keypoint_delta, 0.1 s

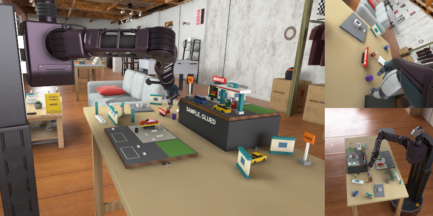R 49 254 1077, 21 98 -4, 17 0 98, 23, tips 12 15 104, 13 64 106, 5 36 62, -8 34 55, -17 33 50. Base. Camera 1187, 1 25 97, 100 -3 0

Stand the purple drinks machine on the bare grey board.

R511506526504497491512497498t500500500i500500500m500500500r500500499l500500500
